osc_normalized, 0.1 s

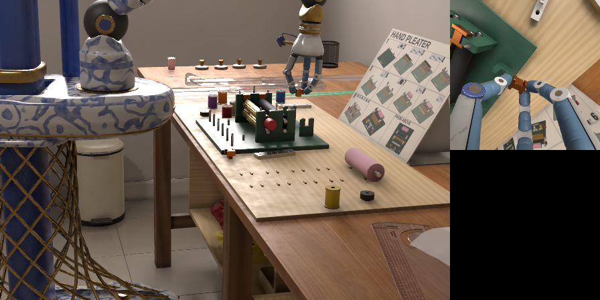R 580 101 911, -6 -2 -100, 94 34 -7, 18, tips 0 -31 149, 9 5 147, -9 5 148. Base. Camera 325 -1908 1338, 2 96 -29, 100 -2 2

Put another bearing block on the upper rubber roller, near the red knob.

[-0.046, -0.129, 0.035, -0.007, 0.014, 0.211, 0.95, 0.000, 0.000, 0.000, 0.000, 0.000, 0.000, 0.000, 0.000, 0.000, 0.000, 0.000, 0.000]
